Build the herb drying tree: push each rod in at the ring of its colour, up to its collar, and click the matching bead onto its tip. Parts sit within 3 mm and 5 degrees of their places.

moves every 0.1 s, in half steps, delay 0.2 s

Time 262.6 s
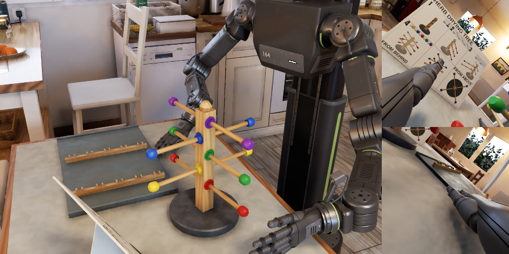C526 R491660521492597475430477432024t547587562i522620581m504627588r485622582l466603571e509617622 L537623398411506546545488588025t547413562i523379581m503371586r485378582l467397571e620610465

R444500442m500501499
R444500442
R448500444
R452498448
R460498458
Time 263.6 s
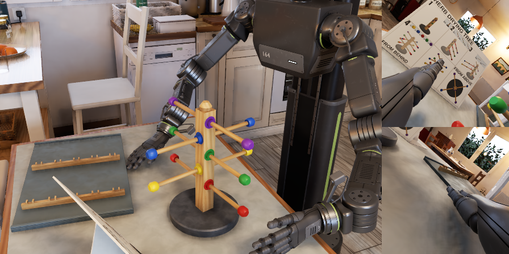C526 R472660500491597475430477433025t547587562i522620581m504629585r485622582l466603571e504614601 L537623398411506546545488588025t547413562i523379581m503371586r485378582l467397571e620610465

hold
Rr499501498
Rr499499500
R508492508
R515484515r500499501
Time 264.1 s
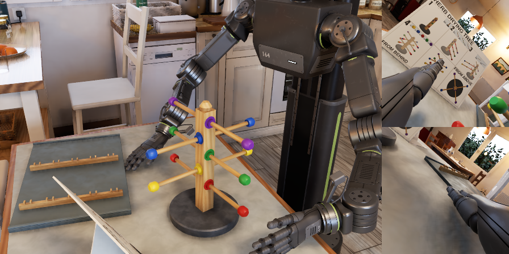C526 R472660500492597476430477432025t547587562i522620581m504629585r485623580l466603571e504613601 L537623398411506546545488588025t547413562i523379581m503371586r485378582l467397571e620610465

R519468521498500498500r500499502e489490524
R517450521496500496500r501500501
R515440519488498488500
R515438517479496479500
R515438515471496473500
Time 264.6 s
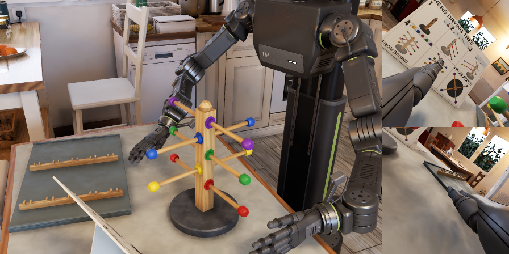C526 R476652503494596473429477433025t547587562i522620581m504629585r485621582l466603571e502612607 L537623398411506546545488588025t547413562i523379581m503371586r485378582l467397571e620610465

R515442515467496471500
R513442515467496471500
R513444515467496471500
R514444513467496469500
R516446513467496469500
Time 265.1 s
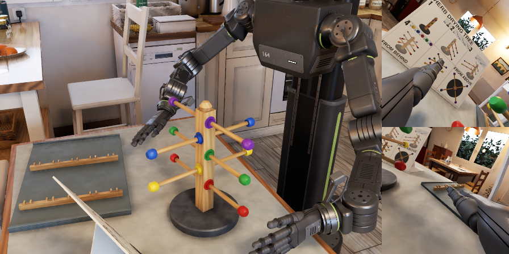C526 R479639505515587452427477436025t547587562i522620581m504629585r485622582l466603571e500609617 L537623398411506546545488588025t547413562i523379581m503371586r485378582l467397571e620610465

R516446513467496469500
R516446513467496471500
R516446513467496471500
R516446511467496471500
R512460508475498477500
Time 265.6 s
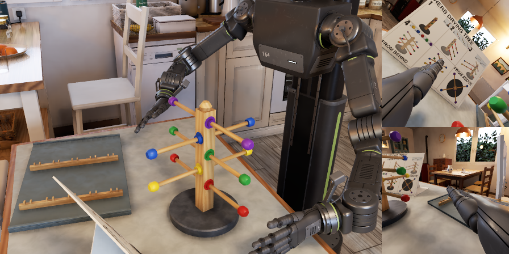C526 R483627507535567434423479439025t547587562i522620581m504629585r485622582l466603571e500606625 L537623398411506546545488588025t547413562i523379581m503371586r485378582l467397571e620610465

R508476506485498485500
hold
hold
hold
hold
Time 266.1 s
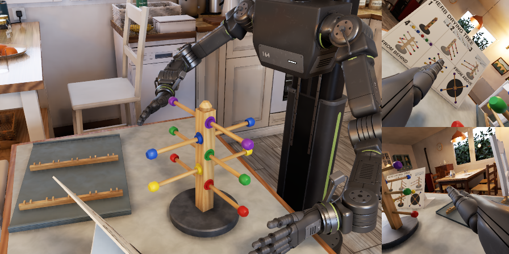C526 R485621508542554427422481440025t547587562i522620581m504629585r485622582l466603571e500605627 L537623398411506546545488588025t547413562i523379581m503371586r485378582l467397571e620610465

hold
hold
hold
hold
hold
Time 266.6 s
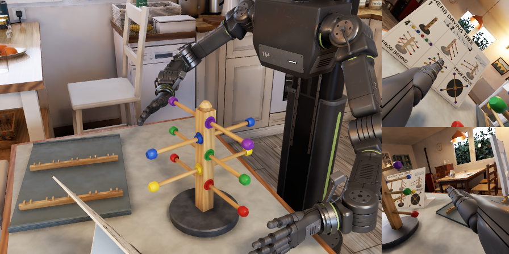C526 R485621508542554427422481440025t547587562i522620581m504629585r485622582l466603571e500605627 L537623398411506546545488588025t547413562i523379581m503371586r485378582l467397571e620610465

hold
hold
hold
hold
hold
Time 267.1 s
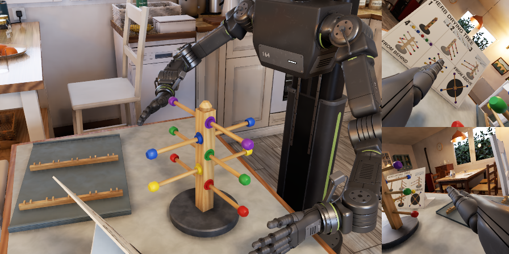C526 R485621508542554427422481440025t547587562i522620581m504629585r485622582l466603571e500605627 L537623398411506546545488588025t547413562i523379581m503371586r485378582l467397571e620610465

done
